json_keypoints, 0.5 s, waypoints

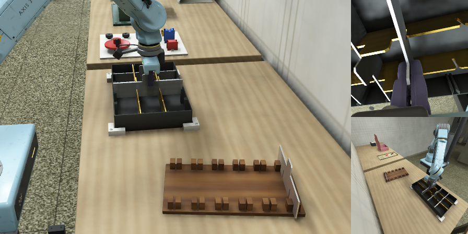R 497 377 84, 1 0 -100, 2 -100 0, 2. Base. Camera 418 -812 635, 11 86 -49, 99 -13 1
{"arm": {"points": [496.2, 376.8, 203.6, 496.5, 387.9, 83.6, 497.0, 365.7, 83.6]}, "base": [0.0, 0.0, 0.000]}

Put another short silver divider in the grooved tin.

{"arm": {"points": [495.9, 376.6, 173.6, 496.3, 386.7, 53.6, 496.7, 366.7, 53.6]}, "base": [0.0, -0.2, 0.000]}
